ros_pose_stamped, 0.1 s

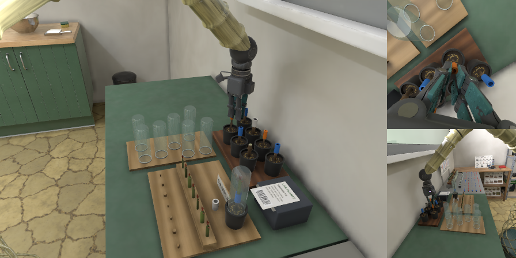R 900 -365 155, 1 0 -100, 100 0 1, 12. Base. Camera 133 -760 644, 66 51 -55, 62 -79 1
pose: {position: {x: 0.9002, y: -0.3651, z: 0.1548}, orientation: {x: 0.706, y: 0.708, z: 0.002, w: 0.002}}
gripper: {position: 0.0115}
base: {forward: 0.0000, left: 0.0000, turn_left: 0.000}

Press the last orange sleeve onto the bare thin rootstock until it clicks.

pose: {position: {x: 0.9005, y: -0.3655, z: 0.1433}, orientation: {x: 0.706, y: 0.708, z: 0.002, w: 0.002}}
gripper: {position: 0.0000}
